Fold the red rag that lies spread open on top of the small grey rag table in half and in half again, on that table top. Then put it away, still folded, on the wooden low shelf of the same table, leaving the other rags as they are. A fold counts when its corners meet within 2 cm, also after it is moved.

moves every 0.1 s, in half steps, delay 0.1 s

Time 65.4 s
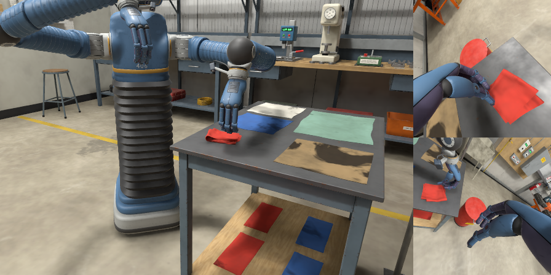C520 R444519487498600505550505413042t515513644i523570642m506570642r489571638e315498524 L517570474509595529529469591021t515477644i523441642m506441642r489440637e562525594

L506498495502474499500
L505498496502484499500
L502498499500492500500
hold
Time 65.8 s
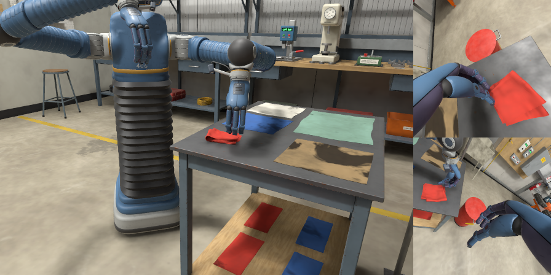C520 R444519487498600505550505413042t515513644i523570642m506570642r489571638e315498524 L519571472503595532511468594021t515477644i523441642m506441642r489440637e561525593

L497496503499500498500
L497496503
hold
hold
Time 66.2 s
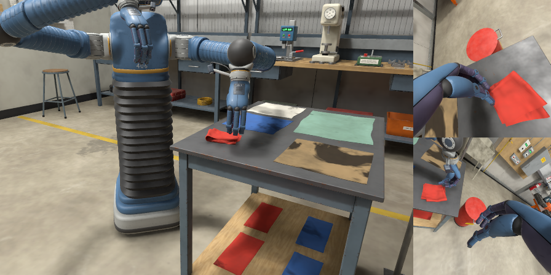C520 R444519487498600505550505413042t515513644i523570642m506570642r489571638e315498524 L519571472504595532510468594021t515477644i523441642m506441642r489440637e561525594

L498504501
L498512501e494504492
L498522501
L500524503
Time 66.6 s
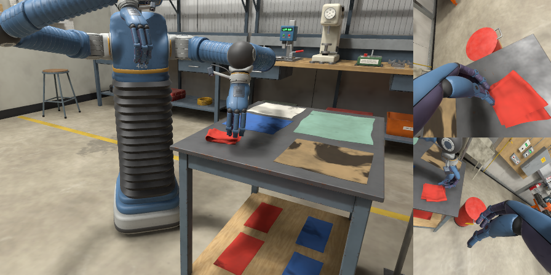C520 R444519487498600505550505413042t515513644i523570642m506570642r489571638e315498524 L519574472504595532510468594021t515477644i523441642m506441642r489440637e561525594

L498524501
L498514501
L498506501
Lt500498500i500501500m500502500r500502500
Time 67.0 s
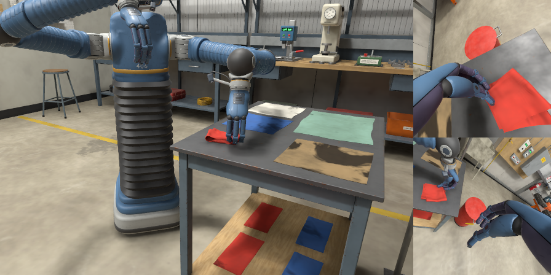C520 R444519487498600505550505413042t515513644i523570642m506570642r489571638e315498524 L519578472504595532510468594021t515477644i523441642m506441642r489440637e561527594

L498496507497500500500t500497500m500501500r500504500
L499496511493500501500t500489500i499505499m500503499r500505500
L500496513488500502500t500498500i500502500m500502500r500502500
L500496510484500503500t500497499i500504500m500504500r500503500
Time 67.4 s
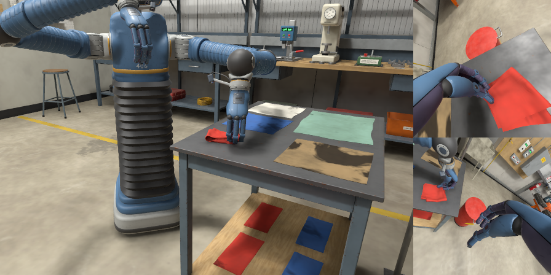C520 R444519487498600505550505413042t515513644i523570642m506570642r489571638e315498524 L519579473503596528510472595011t515470644i523444641m506443641r489444637e563528596

L499494506486500501500t500499500i500503501m500504501r500503500
L498492504490500500500t500496499i500504500m500504500r500505500
L497492500500500500500t500495499i500504500m500505500r500505500
L499494498507500499500i500505500m500505500r500505500
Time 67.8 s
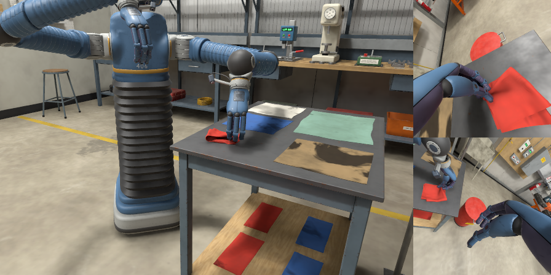C520 R444519487498600505550505413042t515513644i523570642m506570642r489571638e315498524 L519578474502598521510479597005t515467644i523448642m506447643r489449637e566529600

L499496498507500499500t500495499i500505500m500506499r500505500
L497496500t500495499i500506499m500506499r500505500
L496494498504504499500t499500500i500507499m500506499r500505500
L492492494509506498500i499505499m500504499r500504500
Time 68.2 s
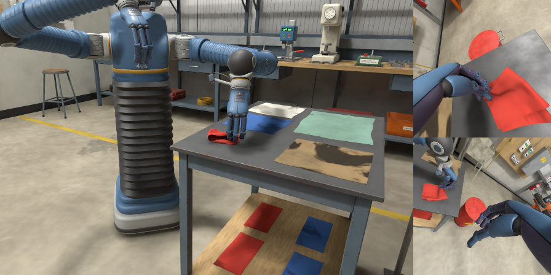C520 R444519487498600505550505414042t515513644i523570642m506570642r489571638e315498524 L519578473503597525511475596000t515466644i524451643m506451643r489456638e565529598

L490494488513510497500t501484499i497509496m500505497
L489494483516512497500t502468495i495514492m499508495
L490494485516512497500t504456490i495519489m499511493
L492494491512508498500
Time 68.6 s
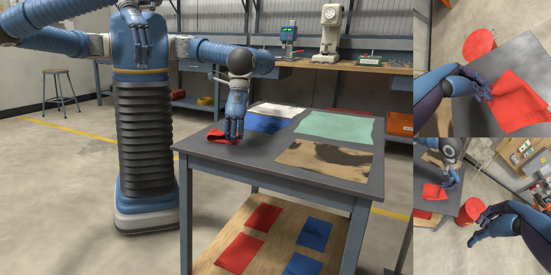C520 R444519487498600505550505413042t515513644i523570642m506570642r489571638e315498524 L518577471506594533517466592000t514465644i522451643m506451643r489458638e560527592

L497494497506504498500i497522488
L497494500
hold
Li494520489
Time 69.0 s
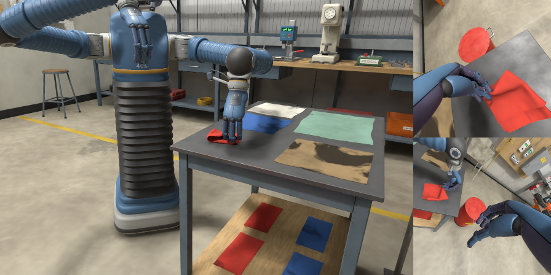C520 R444519487498600505550505413042t515513644i523570642m506570642r489571638e315498524 L517577470508592537519462590000t514463644i526453642m506450643r489458638e556527588

Li493518490
hold
Lt507461490i498521489
hold
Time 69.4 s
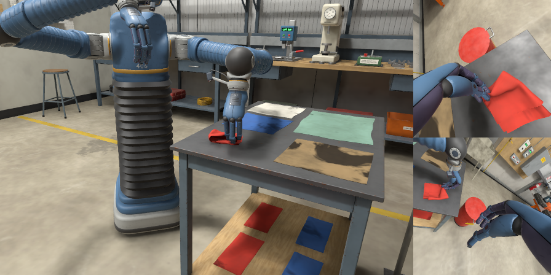C520 R444519487498600505550505413042t515513644i523570642m506570642r489571638e315498524 L517577470508592537519462590000t509462643i518451643m505448644r489458638e556527588

hold
Lt508461490i493516491m500517492
hold
Lt508461489m499518492
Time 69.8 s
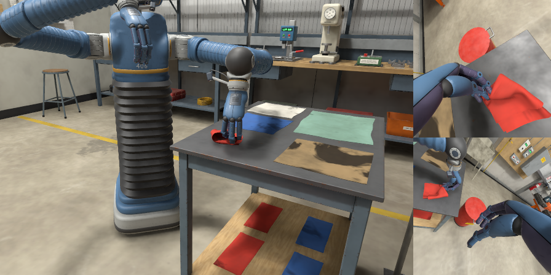C520 R444519487498600505550505413042t515513644i523570642m506570642r489571638e315498524 L517577470508593537519462590000t511461644i526459640m507447644r489458638e556527588

Lt507461489i492513493
hold
Li492513493m499520491
Lt508461489
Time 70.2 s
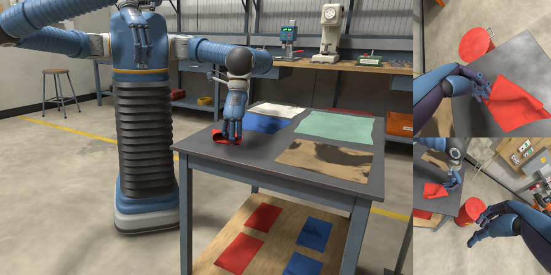C520 R444519487498600505550505413042t515513644i523570642m506570642r489571638e315498524 L518577470508593537519462590000t510460643i525460640m505446645r489458638e556527588

hold
Li494510494m502522490
Lt509463489i495509495m502524489
hold
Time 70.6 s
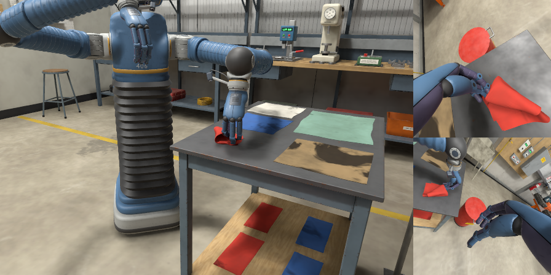C520 R444519487498600505550505413042t515513644i523570642m506570642r489571638e315498524 L518577470508592537519462590000t510455642i522464638m506444647r489458638e556527588

Li495512493
Lm499526487
Lt509468491i497510494m500524488
Lt508485498i500499500m502518491r500496500
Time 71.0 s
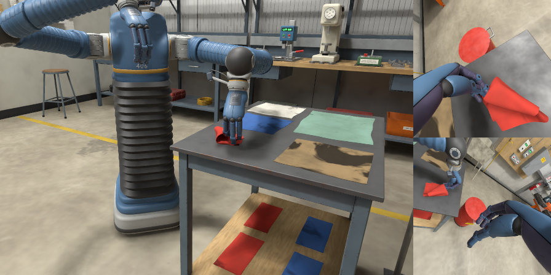C520 R444519487498600505550505413042t515513644i523570642m506570642r489571638e315498524 L517577470508593537519462590000t509452641i520467637m501444647r489458638e556527588

Lt504507502i503487504m504509494r500492500
Lt503517502i503484504m501506494r500491500
Lt504520502i503482505m502507493
Lt504524502i503480506m501510492r500497500
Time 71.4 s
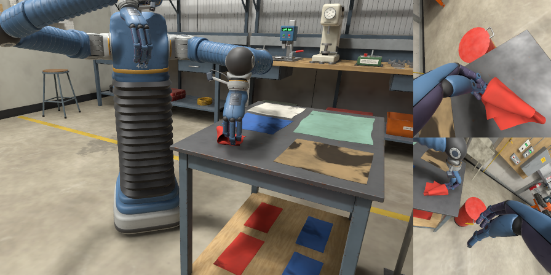C520 R444519487498600505550505413042t515513644i523570642m506570642r489571638e315498524 L517577470508593537519462590000t510450641i521463637m505440647r489450637e556527588

Lt505528503i503478508m501513492
Lt506531502i503475509m500515491
Lt508532502i504472510m500516491
Lt509532501i504469511m499516491
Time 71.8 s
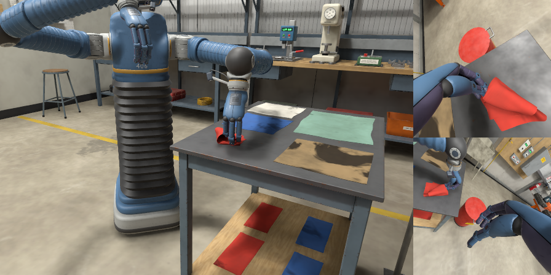C520 R444519487498600505550505413042t515513644i523570642m506570642r489571638e315498524 L517577470508593537519462590000t508456642i520462635m507442644r489448637e556527588

Lt511533500i505466511m499516491
Lt509513500i503483505
Lt499501500i499508497m500495504
Lt497481500i497523492m500495504r500503500
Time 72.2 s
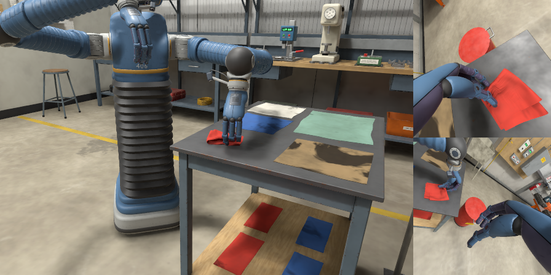C520 R444519487498600505550505413042t515513644i523570642m506570642r489571638e315498524 L518577470508593537519462590023t519483645i525433646m506456637r489448637e556527588

Lt498465498i495528489m500499502
Lt498501500i500505500m500496503r500499500
Lt498501500i501497502m500499502r500499500
Lt500486498i500505498m500503499r500502500
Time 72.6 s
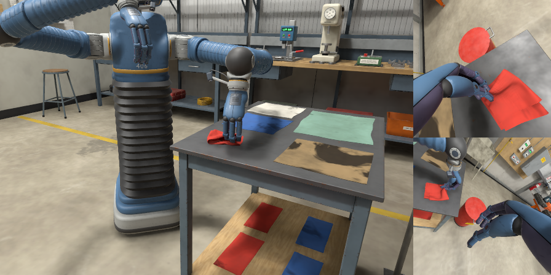C520 R444519487498600505550505413042t515513644i523570642m506570642r489571638e315498524 L518577470508593537519462590005t516470645i522450641m506451641r489449637e556527588

Lt502467495i498513493m500508496r500504500
Lt502466493i497515492m500509495r500505500
Lt502473495i497513495m500509496r500504500
Lt501482498i498510497m499508498
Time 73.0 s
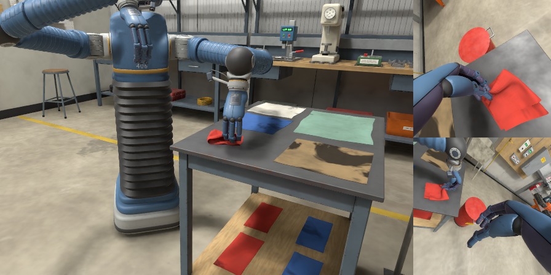C520 R444519487498600505550505413042t515513644i523570642m506570642r489571638e315498524 L518577470508593537519462590000t515464644i523450641m506451642r489454638e556527588

Lt501489498i499507498m499506498r500502500
Lt500493499i499505499m500505499
Lt500495499i499503499r500501500
Lt500496500i499503500r500502500
Lt500497500i500502500
Lt500497500
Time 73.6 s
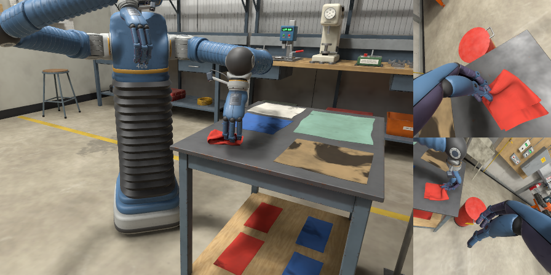C520 R444519487498600505550505413042t515513644i523570642m506570642r489571638e315498524 L517577470508593537519462590000t516468644i523451642m506453642r489458638e556527588

Lt500498500m500502499
Li500501500
Lt499498500
hold
Lt499499500
L501496502
hold
L500496503
Li499500500
hold
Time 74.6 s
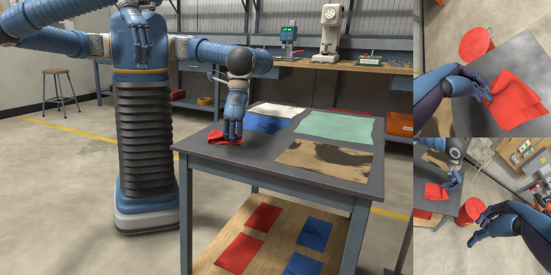C520 R444519487498600505550505413042t515513644i523570642m506570642r489571638e315498524 L518577470508593537519462590001t515468644i523452642m507453642r489458638e556527589

Lt499497500
Lt500493500i500503499m499503499
Lt500489499i500505497m499504498
L498486504496500501500e500496500
L497474505491500502500i499504498e508492506
L495458509487500503500
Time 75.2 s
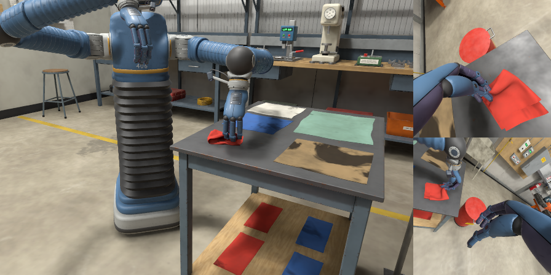C520 R444519487498600505550505413042t515513644i523570642m506570642r489571638e315498524 L518576470508593535519464591000t515467644i523452642m506453643r489458638e557526589

L492450512483500504500
L493438514483500504500i499505498
L492434512483500504500
L490430513485500504500
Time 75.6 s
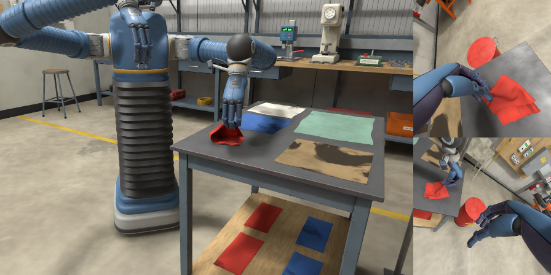C520 R444519487498600505550505413042t515513644i523570642m506570642r489571638e315498524 L516564472505597522520477595000t515467644i523452642m506453643r489458638e563523596

L489426514487500503500e513480515
L490436513488500502500e509480511
L493452511491500502500e505488506
L495476507
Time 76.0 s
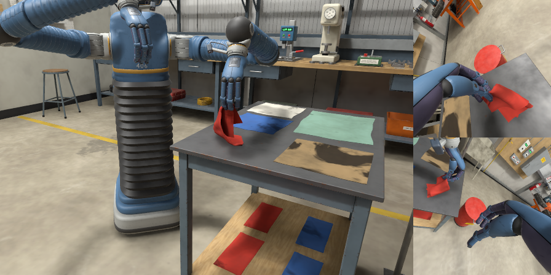C520 R444519487498600505550505413042t515513644i523570642m506570642r489571638e315498524 L515552474504599514521485597000t515467644i523452642m506453643r489458638e566519599

L497488503
hold
hold
hold
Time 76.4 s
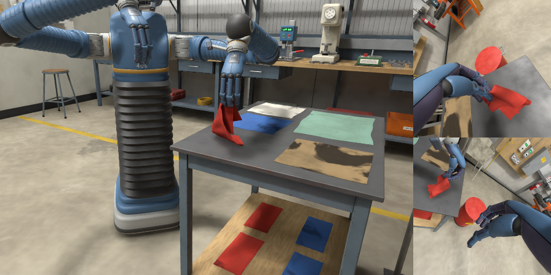C520 R444519487498600505550505413042t515513644i523570642m506570642r489571638e315498524 L515551474503599514521486597000t515467644i523452642m506453643r489458638e567518600

hold
hold
hold
L496496501
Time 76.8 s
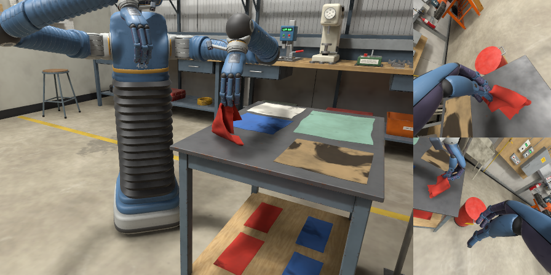C520 R444519487498600505550505413042t515513644i523570642m506570642r489571638e315498524 L515550474503599514521486597000t515467644i523452642m506453643r489458638e567518600

hold
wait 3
L498494501
L498486501
L498472504497500500500
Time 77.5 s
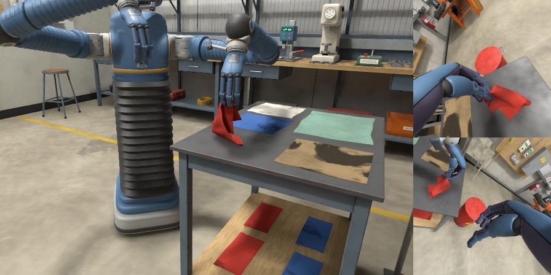C520 R444519487498600505550505413042t515513644i523570642m506570642r489571638e315498524 L514550474503599514521486597000t515467644i523452642m506453643r489458638e567518600

L498454507
L498438507496500501500
L498428507496500501500
L499426508496500501500e496472495
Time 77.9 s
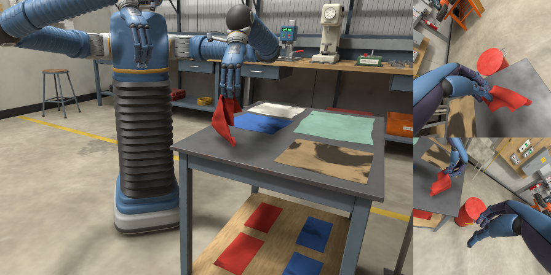C520 R444519487498600505550505413042t515513644i523570642m506570642r489571638e315498524 L514542474503599512521488597000t515467644i523452642m506453643r489458638e567516600

L501426507496500501500e497470500
L504428507
L504428507497500500500
L505434506
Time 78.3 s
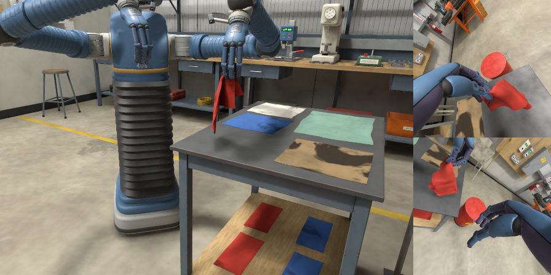C520 R444519487498600505550505413042t515513644i523570642m506570642r489571638e315498524 L515527476502600509521491597000t515467644i523452642m506453643r489458638e567509601

L508434506
L508432506498500501500
L506436508e491472492
L505440506
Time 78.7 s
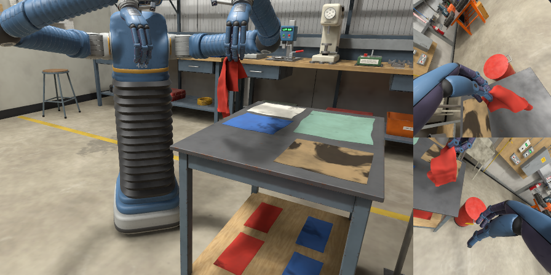C520 R444519487498600505550505413042t515513644i523570642m506570642r489571638e315498524 L517513477501600508521492597000t515467644i523452642m506453643r489458638e566502601

L504452505499500498500
L500466503
hold
L498492501
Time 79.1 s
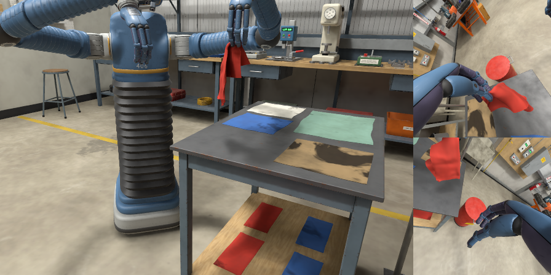C520 R444519487498600505550505413042t515513644i523570642m506570642r489571638e315498524 L518504477502600507521493598000t515467644i523452642m506453643r489458638e565499600

L498496501
hold
L497496503
hold
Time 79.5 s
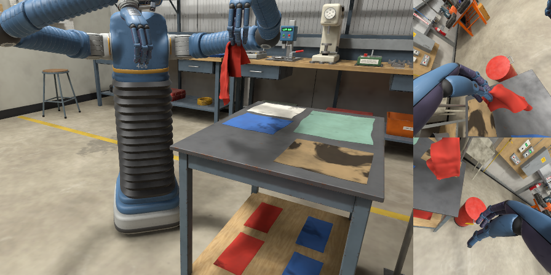C520 R444519487498600505550505413042t515513644i523570642m506570642r489571638e315498524 L518504477502600507521493598000t515467644i523452642m506453643r489458638e565499600

hold
hold
hold
hold
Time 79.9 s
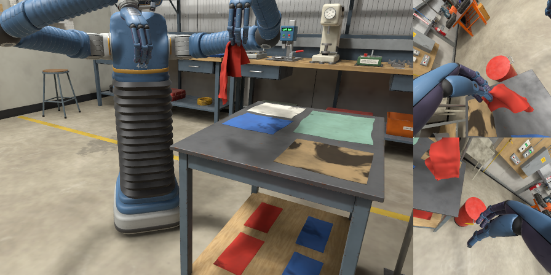C520 R444519487498600505550505413042t515513644i523570642m506570642r489571638e315498524 L518504477502600507521493598000t515467644i523452642m506453643r489458638e565499600

hold
hold
hold
hold
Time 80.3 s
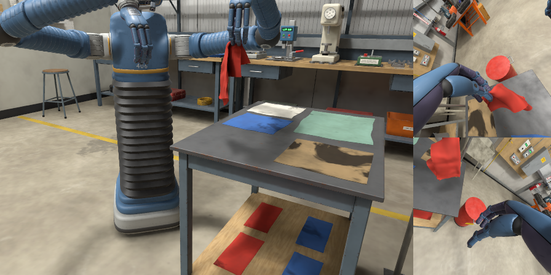C520 R444519487498600505550505413042t515513644i523570642m506570642r489571638e315498524 L518504477502600507521493598000t515467644i523452642m506453643r489458638e565499600

hold
hold
hold
hold
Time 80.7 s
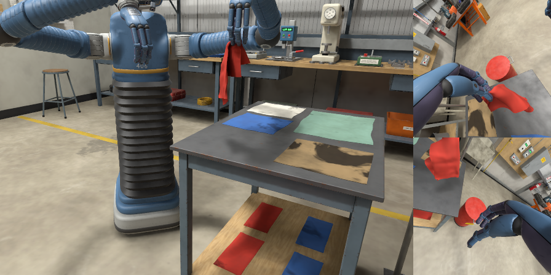C520 R444519487498600505550505413042t515513644i523570642m506570642r489571638e315498524 L518504477502600507521493598000t515467644i523452642m506453643r489458638e565499600

hold
hold
hold
hold
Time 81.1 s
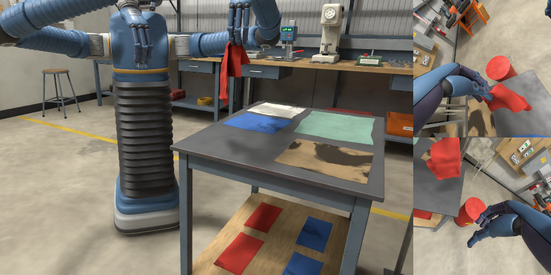C520 R444519487498600505550505413042t515513644i523570642m506570642r489571638e315498524 L518504477502600507521493598000t515467644i523452642m506453643r489458638e565499600

hold
hold
hold
hold
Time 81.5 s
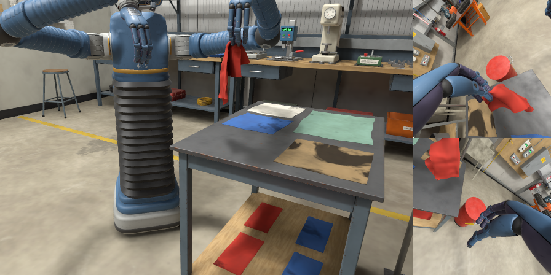C520 R444519487498600505550505413042t515513644i523570642m506570642r489571638e315498524 L518504477502600507521493598000t515467644i523452642m506453643r489458638e565499600

hold
hold
hold
hold
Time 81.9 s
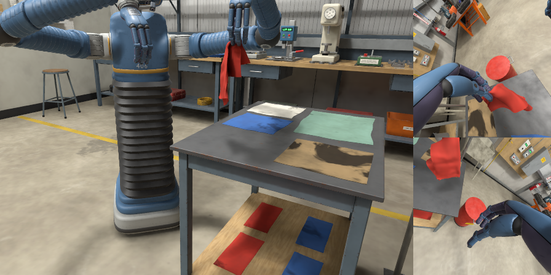C520 R444519487498600505550505413042t515513644i523570642m506570642r489571638e315498524 L518504477502600507521493598000t515467644i523452642m506453643r489458638e565499600

hold
hold
hold
hold
hold
